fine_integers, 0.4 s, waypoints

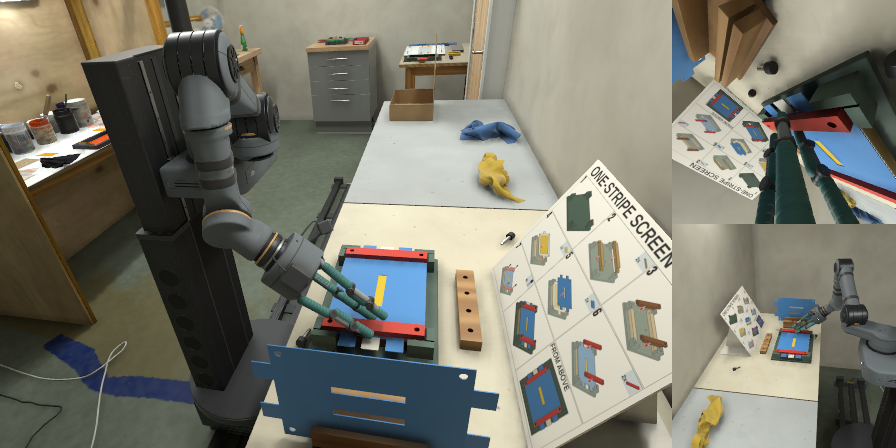R 497 -357 63, 77 2 -64, -64 -1 -77, 30. Base. Camera 583 -860 572, -22 83 -52, 97 22 -7
49718,-35683,6345,-17061,16788,-7897,3027,0,0,0

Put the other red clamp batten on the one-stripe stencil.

49716,-35744,5926,-17076,16796,-7918,2064,0,-4,-1
